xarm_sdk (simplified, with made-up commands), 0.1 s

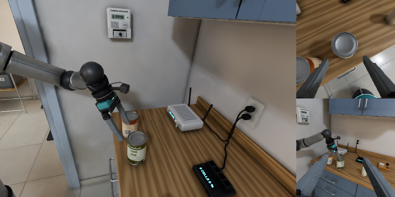R 387 -95 365, 33 94 -7, 94 -33 0, 80. L 473 353 145, 40 15 -90, 36 -93 0, 80. Camera 735 12 516, -39 78 -48, 87 48 7
right.set_servo_cartesian([387.4, -95.1, 365.2, -178.0, -86.0, 68.8])
right.set_gripper_position(850)
left.set_servo_cartesian([472.8, 352.5, 144.7, 179.9, -25.3, 21.1])
left.set_gripper_position(850)

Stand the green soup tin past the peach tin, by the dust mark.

right.set_servo_cartesian([387.4, -95.3, 365.0, -177.9, -86.0, 68.6])
left.set_servo_cartesian([446.0, 342.8, 170.9, 180.1, -27.1, 21.0])
